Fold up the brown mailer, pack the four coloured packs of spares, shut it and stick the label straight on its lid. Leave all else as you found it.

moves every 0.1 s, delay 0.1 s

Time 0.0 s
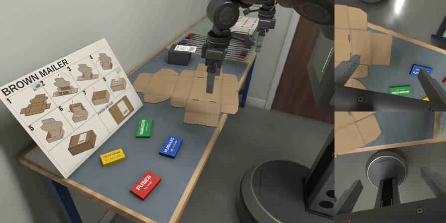C537 R605599507500600500535500594110e629519564 L537593414500600500464500407110e572515362

hold
R500498500 L500498500
R500494500e500494500 L500494500e500494500
R500488500e500488500 L500488500e500488500
R500482500e500482500 L501482500e500482500
R501477500e501478500 L501477500e501479500
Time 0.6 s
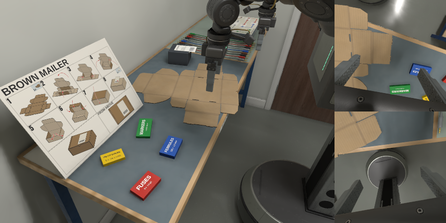C537 R605596507500600500535500594110e629515564 L537589414500600500464500407110e572510362

R500472500e503475500 L500472500e502475501
R500474500e502476500 L500474500e501476501
R500477500e500478500 L500477500e500478500
R501479500e499478500 L500479500e500479500
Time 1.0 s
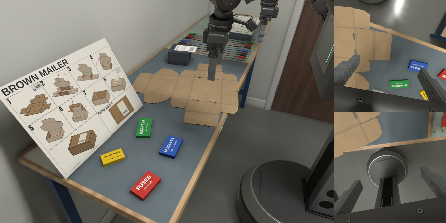C537 R605585507500600500535500594110e630505564 L537579414500600500464500407110e573501363

R500478500e500478500 L500478500e500478500
R500479500e500478500 L500479500e500478500
R500478500e500478500 L501478500e500478500
R501479500e499479500 L500479500e499479500
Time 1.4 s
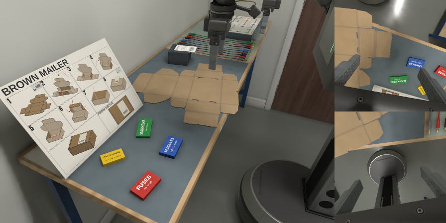C537 R605577507500600500535500594110e630496564 L537570414500600500464500407110e573492363

R500478500e499478500 L500478500e500478500
R500478500e500478500 L500478500e500478500
R500478500e500478500 L500478500e500478500
R501479500e500478500 L500478500e500478500
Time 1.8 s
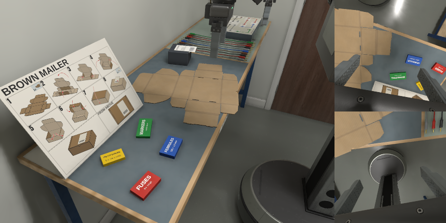C537 R605568507500600500535500594110e630488564 L537562414500600500464500407110e573483363

R501478500e500478500 L500478500e500478500
R500478500e500478500 L500478500e500478500
R500478500e499479500 L500479500e500479500
R500479500e500479500 L500479500e500479500
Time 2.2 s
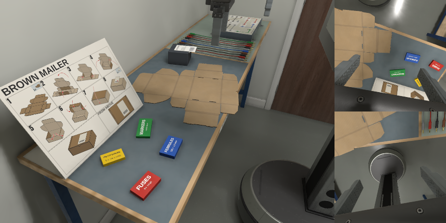C537 R605559507500600500535500594110e630479564 L537553414500600500464500407110e573475363

R500481500e499480500 L501481500e499480499
R500485500e497482501 L501485500e498482499
R500492500e497489501 L500491500e498489499
hold
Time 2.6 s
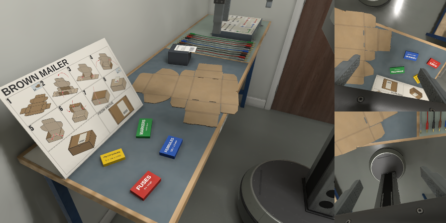C537 R605552507500600500535500594110e629472564 L537546414500600500464500407110e572468362

hold
R500499500
L501499500
hold
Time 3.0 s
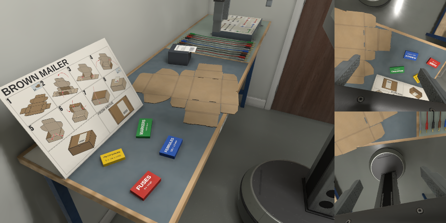C537 R605552507500600500535500594110e629472564 L537546414500600500464500407110e572468362

B501500500
B510500501
B524500504
B537500506
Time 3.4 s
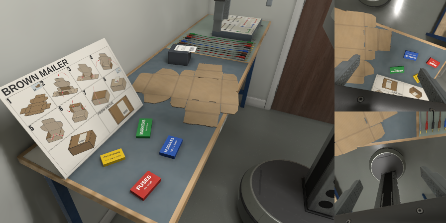C537 R603551508499600500535500594110e624472565 L536545414499600500465500407110e568468363

B540500506
B533500505
B518500504
hold
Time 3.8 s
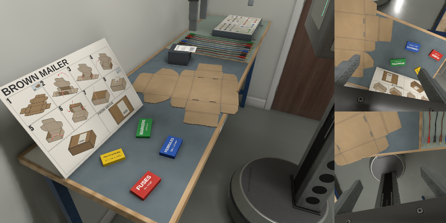C537 R584553513501600500533500594110e609472569 L518547418501600500466500406110e556468367

hold
hold
hold
hold
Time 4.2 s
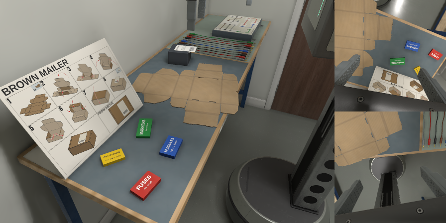C537 R589551511499600500533500594110e610472569 L523544416499600500466500406110e557468366

hold
hold
hold
hold
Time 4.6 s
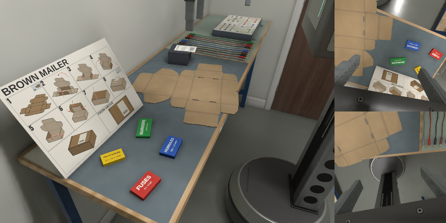C537 R585552513501600500533500594110e609472569 L519547418501600500466500406110e556468367

hold
R499509501500517500460e502496497 L511521504499518500460
R493519504500535500460e499499497 L519544508499537500460
R493523504501544499460 L526556509499546499460
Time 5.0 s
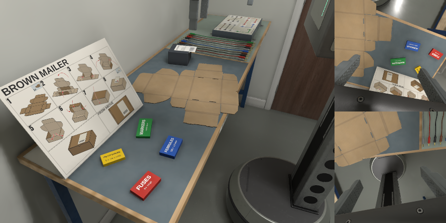C537 R587554512500600500547500589099e610471568 L524551418500600499452499412103e555470366

R496523502501545500460 L530554508499547499460e481525500
R498522502501545501460 L532553508499547499460e477529505
R498522503500545501460 L531552509499547500460
R497522503500545501460 L530553509499547499460
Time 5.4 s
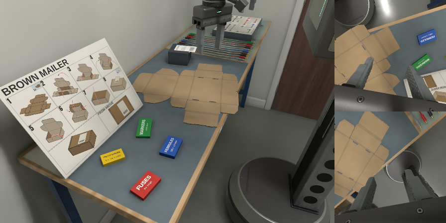C537 R585563513500600501589499545042e605477569 L535573421500600498409499460049e546481368

R496523504501545500466 L529554509499547499460
R496522503501545500500e489513498 L529554509499547498473
R496522502501546501500e490513499 L530553508499547498500
R497522502501545502500e490514499 L530553508498547498500
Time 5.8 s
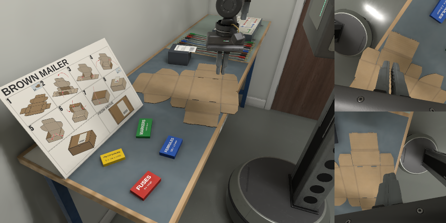C537 R583572515501600502599499484000e600483568 L547594425499600496403500524000e537494378

R497522503501545501500e489516499 L529549508498544499500
R496522503501545501500e489517500 L519532506499529499500
R496523503501546501500e490517500
R497522502501545502500e491517500
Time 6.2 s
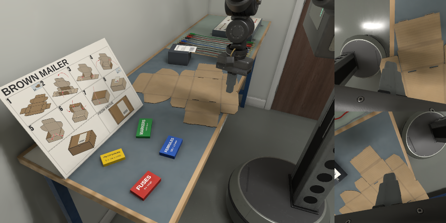C537 R581581516501600503570501429000e596490568 L556611428499600494426503568000e532505389

R497521501501545502500e491517499 L500499499501500500500
R497522502501545502500e491517499
R497522503501545502500
R496522503501545502500
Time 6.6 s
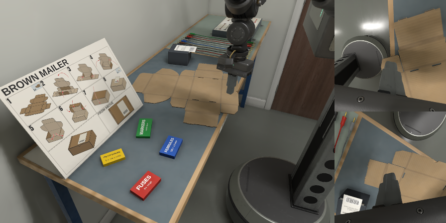C537 R580590516501600504515503401000e592497568 L556611427499600495427502568000e532505388

R496522503501545501500 L500500500
R496522502501545502500
R497522502501545502500e494518500
R497522503501545502500e495518500
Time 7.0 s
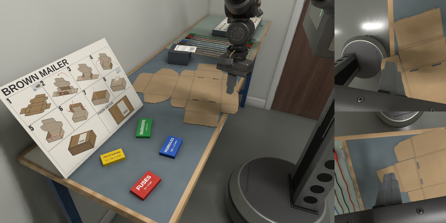C537 R578599517501600504455504411000e589505568 L556611427499600495427502568000e532505388

R497523503501546502500e495519500
R497523503501545502500e495520500
R497521502501543502500
R497513501501528502500
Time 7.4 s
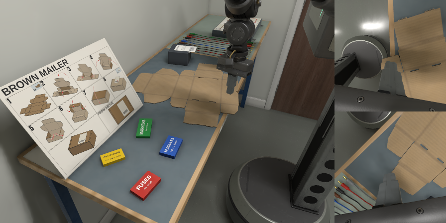C537 R577608519502600505411504454000e587512568 L556610427499600495427502568000e532505388

hold
hold
hold
R501514500 L500514500e496520499
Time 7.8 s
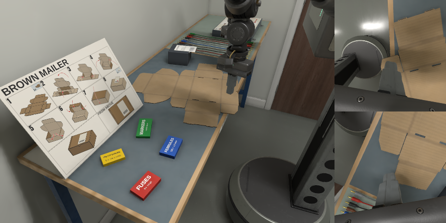C537 R577611519501600505405503470000e587514568 L556611427499600495427502568000e532505388

R500528500 L499528500e493535499
R500537500 L498537500e493540501
R499536500 L498537500499500500500e495538504
R500537500 L499537500e496542499
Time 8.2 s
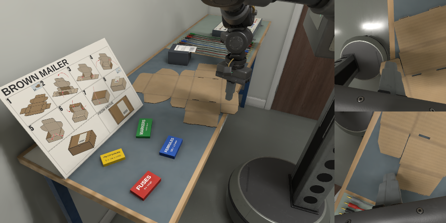C537 R577621519502600505405503470000e585524567 L556621427499600495427503568000e529519389

R501535500 L500534500e499542496
R501530500 L500530499e500531498
R501524500 L500525499e500523498
R499514500 L499515501
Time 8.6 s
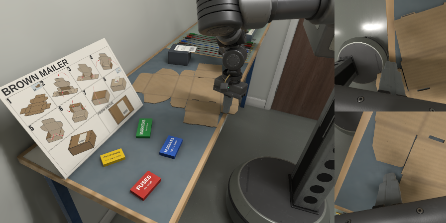C537 R577635519502600505405503470000e585534566 L556635427499600494427503568000e529533388

R500510500 L500510500
R500505500 L501505500
hold
hold
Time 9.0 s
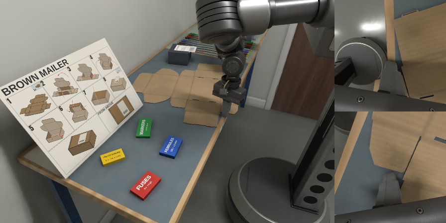C537 R577638519501600505405502470000e585536565 L555638427498600495427502568000e529535388

R499502497 L502502503
R499501494500500500500 L502501506
R498501491 L503501508
R498500493 L502501508
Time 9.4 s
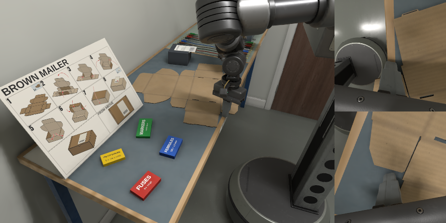C537 R577638518501600506405503470000e584536564 L556637428498600494426503568000e529535390

R499498496 L502499505
R499496496 L501496504
R498491496 L501492505
R499487495 L501487505
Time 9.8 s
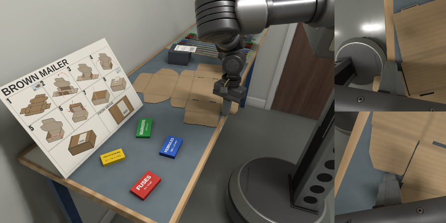C537 R576637517501600506405503470000e583535563 L556637429499600493426503568000e529534391

R499482492 L502482508
R498479488 L503478512
R496477483 L504477517
R495479478 L505479522
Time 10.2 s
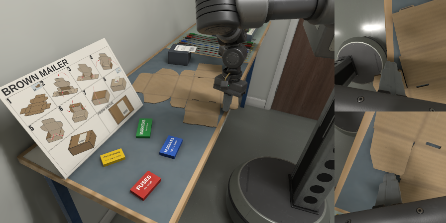C537 R576630515501600507405503470000e582529561 L556630431498600493426504568000e529528394

R494484473 L506484526
R494491470e490492477 L506491530502500499500e501490527
R494499470497500500500 L506499530503500499500
R493502472497500501500 L505502529503500499500
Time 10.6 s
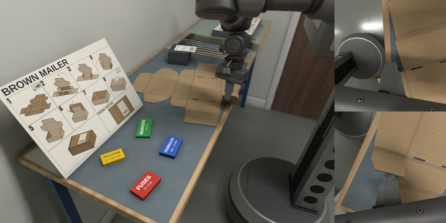C537 R574624505501600505405503470000e578526553 L559624441499600494426503568000e529524404

R494507472496500501500 L506507528504500499500
R495511473496500501500 L506511528504500499500
R495517477496500501500 L505517523504500500500
R496520482496500501500 L504520518504500500500
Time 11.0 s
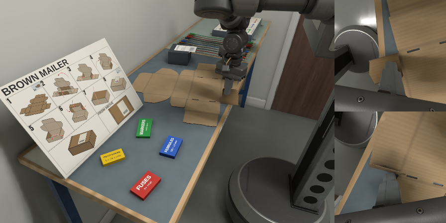C537 R571627494500600501405500470000e576531547 L561627452500600499426501568000e530529411

R497520488 L503520512
R498517493 L501517507
R499512496 L501512503
R500507498 L501508501
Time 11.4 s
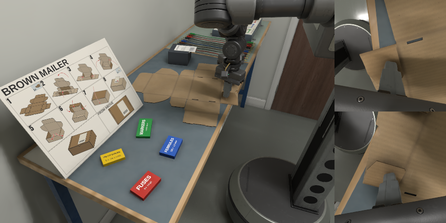C537 R570635490499600498405499470000e576537544 L562635457500600502426499568000e530535413

hold
R500503500
hold
hold
R500487500 L500487500500500499500
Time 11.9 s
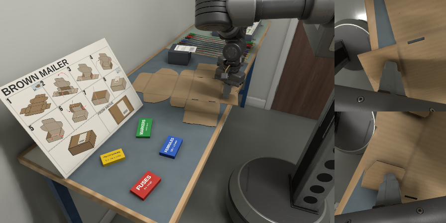C537 R570635489499600498405498470000e576538544 L562635457500600502426498568000e530536413

R500472501e499475503 L500471501e499473500
R497461504 L495461500499500500500
R492462509502500500500 L490462497
R480471519504500499500 L474471492496500501500
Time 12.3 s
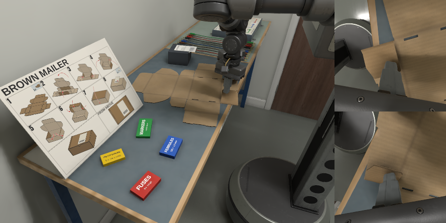C537 R569625490499600498405498470000e576527546 L561625457500600502426499568000e530524412

R468483529506500498500 L458483487494500501500
R461496535505500498500 L449496483495500501500
R461506538 L449506481497500500500
R464514539 L451514480e498506477
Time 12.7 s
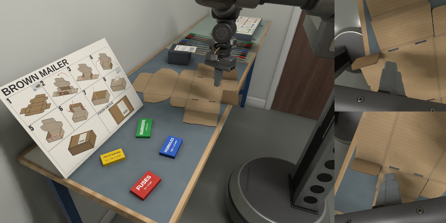C537 R557619502501600504405502470000e577523550 L545619451499600496426502568000e529519403

R466517538 L453518480e499507482
R466519539e502509506 L454519480e499508483
R466520538 L454519480500500501500e499511486
R466520536501500501500 L454520480
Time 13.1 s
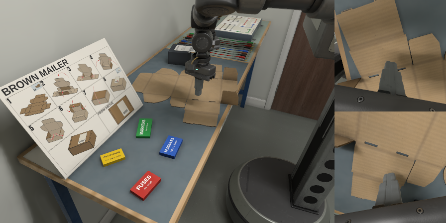C537 R543626518501600504405503470000e578526553 L526626444500600495427503568000e529523396

R469521533 L458521482
R478520522 L471520488
R489520511 L485519495
R496515502 L496515500
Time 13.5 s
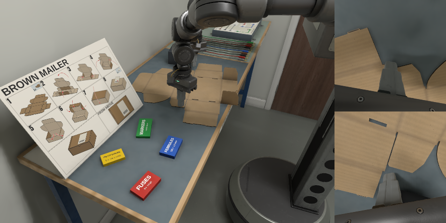C537 R532634529501600505405503470000e577533550 L511634438499600495426503568000e529529395

R499511499 L499510502
R499505495 L501505504
R499502494 L502502506
R499501493 L502501508
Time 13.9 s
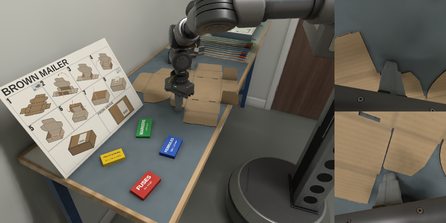C537 R531638529501600505405502470000e577536548 L510638438499600495426503568000e529531397

R499500494 L502500507
R499499496 L501499505
R499496496499500500500 L501496505
R499491496 L501491505
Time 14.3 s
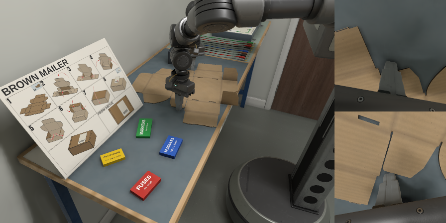C537 R531637528501600506405503470000e577535548 L511637439499600494426503567000e529531398

R500487495 L501486506
R500483492 L502482508
R498479488 L503479512
R496477483 L504478517
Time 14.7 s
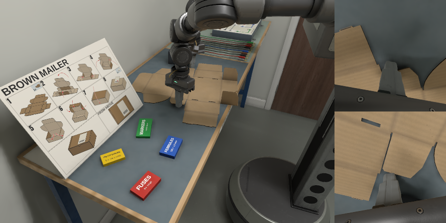C537 R531632527501600506404503471000e577531548 L511632441499600494426503567000e529527398

R495479478 L505479522
R494485473 L506484527
R494491471 L507491530e502493523
R494500469498500500500 L507500531502500499500
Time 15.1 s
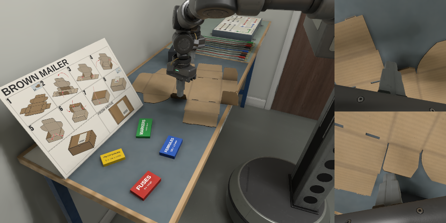C537 R529624518501600505405502470000e575527542 L513624448498600494426503568000e529523404

R493503471497500500500 L506503529503500499500
R494508471496500501500 L507507528504500499500
R494511473496500501500 L507511527504500499500
R495516477496500501500 L505517523504500499500
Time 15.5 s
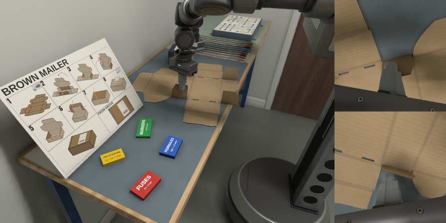C537 R527626507500600502405501470000e573531534 L515626460500600498426501568000e530526411

R496519482496500501500 L504520518504500499500
R497520488 L502520512
R498517493 L501517508
R499512497 L500512504
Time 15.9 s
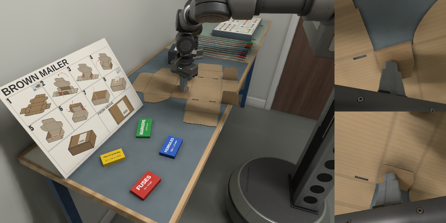C537 R525633500500600497404499470000e573537530 L517633467501600502426500568000e531532415

R500507499 L500507501
R501504500 L500503500
R501500500e500496500 L500499500
R501485500 L500483500
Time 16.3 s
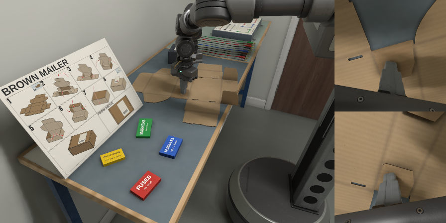C537 R525635500499600497404498470000e573538529 L517635467501600502426499568000e531533416

R502469500500500500540 L502465500500501500540
R508459501500503500540 L515459502499503501540e499469495
R519460502501506500540 L531468503498505501540e501473501
R534470503502511499540 L544488507498508500540
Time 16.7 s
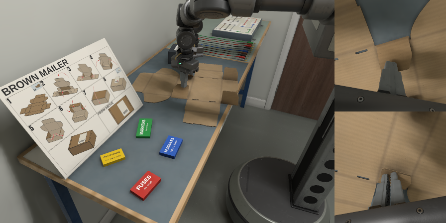C537 R527624500499600498404498473019e573527536 L520624467500600502428499569012e530523414

R545482504502516499540 L549508510498509500540
R552493502501518499540e509494534 L550527512499509500540
R554498500500517499540e508490525 L544533512500508500530
R555502498500516499540e507494520 L528524508500505499500
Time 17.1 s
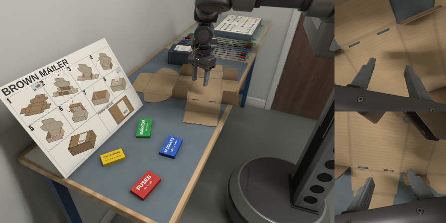C537 R545617501499600500400499493077e577523548 L539628471499600500437500577069e532529421

R556502496500517499500e505499515 L512509503
R557504495500517499500e504507514 L502502500
R551502496500515499500e502501506
R534503498500510499500e501501502
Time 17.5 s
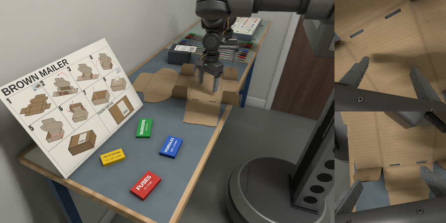C537 R567618499499600500401499516109e578523553 L544632473500600500439500579078e532531423

Re500496499
hold
hold
hold
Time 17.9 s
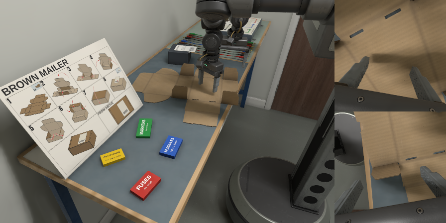C537 R572618499499600500403499522109e579522553 L544632473500600500439500579078e532531422

hold
R501510500 L501507500
R502519500 L502514500
R502525501 L501515500
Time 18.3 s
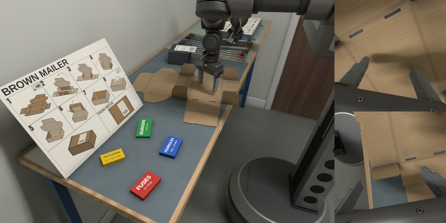C537 R573621499500600500402500522109e578526553 L544634473500600500439500579078e532533423

R501525501 L500511500
R501524500 L500508500
R501522500 L501508500
R497510501 L501510500
